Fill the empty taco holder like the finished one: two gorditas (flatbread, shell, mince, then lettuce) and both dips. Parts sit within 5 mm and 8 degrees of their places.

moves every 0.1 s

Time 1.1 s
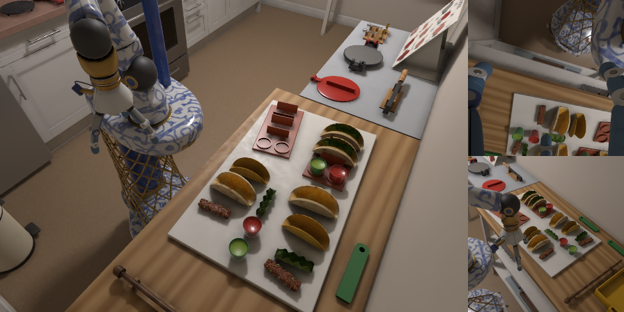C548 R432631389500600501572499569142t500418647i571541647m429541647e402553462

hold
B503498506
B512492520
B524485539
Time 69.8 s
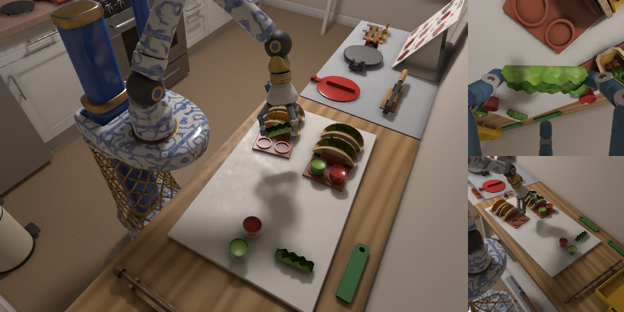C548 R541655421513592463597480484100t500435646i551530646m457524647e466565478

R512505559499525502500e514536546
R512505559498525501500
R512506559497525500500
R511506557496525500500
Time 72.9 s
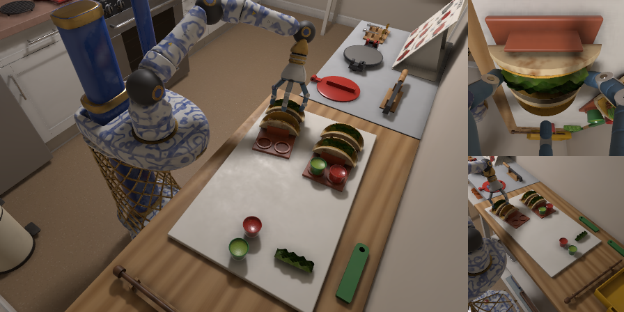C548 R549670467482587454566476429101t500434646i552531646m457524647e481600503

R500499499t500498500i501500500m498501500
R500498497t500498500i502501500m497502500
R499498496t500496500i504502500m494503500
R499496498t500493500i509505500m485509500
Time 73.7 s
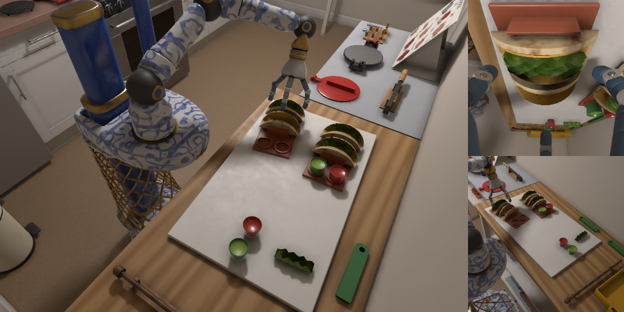C548 R548663464482587454566476429130t500426646i563536646m438536647e480596502

R498484464e502488489
R497492453501501499500e504489488
R496496446502501499500e507488485
R495499443502501499500
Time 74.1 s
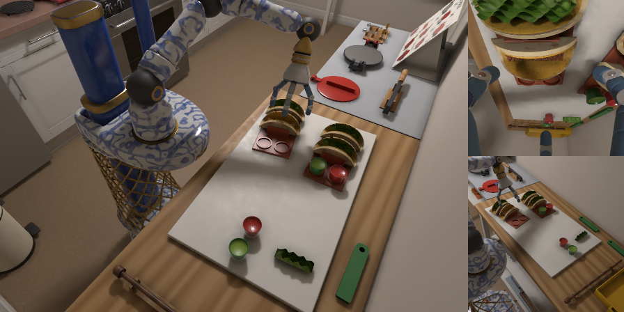C548 R547659446483588457565477427129t500428646i563536646m437536647e482591496

R495500443502501499500
R496499444501501499500
R496499444501501499500
R496499444502501499500e515495475
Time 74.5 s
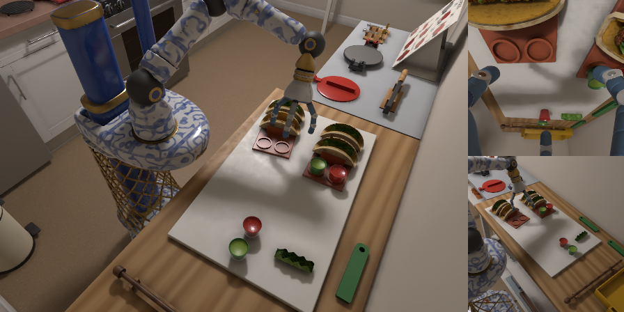C548 R546659426483590459564478426129t500428646i563536646m437536647e487586487

R496500443502501499500
R496500443502502498500
R496500443
R496501444501501499500
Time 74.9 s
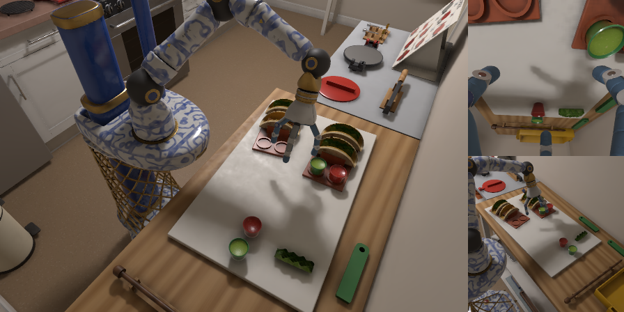C548 R544659399484591463561480424129t500428646i563536646m437536647e494585474

R496502444502501499500
R496502443502501499500e516504462
R495502443502501498500e515506461
R496502444502501498500
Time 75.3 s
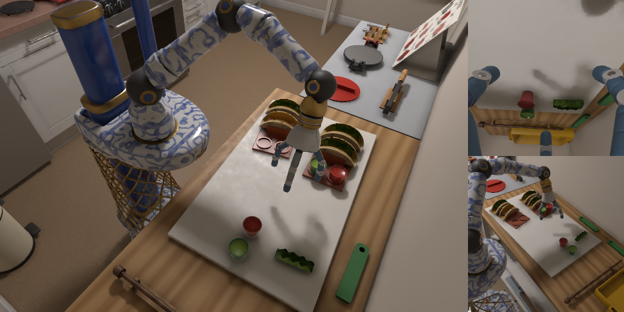C548 R542660376484593466560482422129t500428646i563536646m437536647e501586457

R496502443
R496502443501501499500
R496503444502502499500
R496502444502502498500
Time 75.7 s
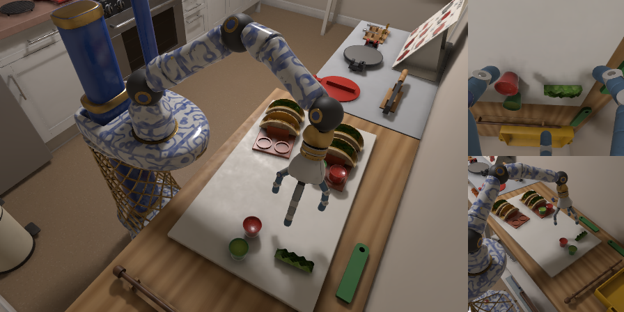C548 R541661352484594469558484420129t500428646i563536646m437536647e505590437

R495502444502501498500
R495502448
R496502454501501498500
R498501468
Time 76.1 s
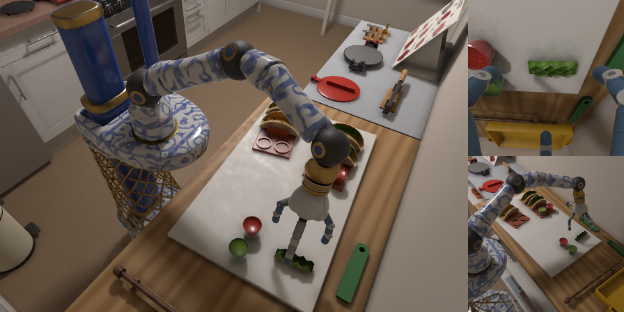C548 R539662330485595472556485419129t500428646i563536646m437536647e504598416

R499500483
R500500494
hold
R500500500500500500500
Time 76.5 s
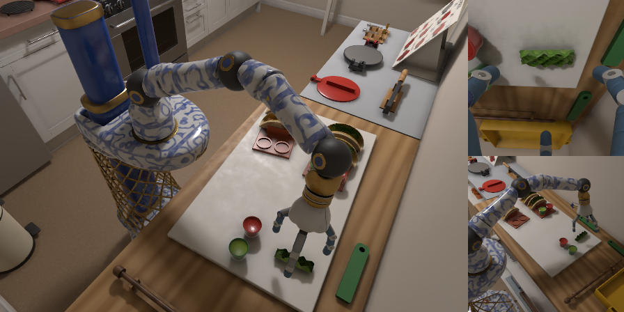C548 R539662326486595472556485419129t500428646i563536646m437536647e503600411

hold
hold
R500508499e503505501
R500516498e505509500
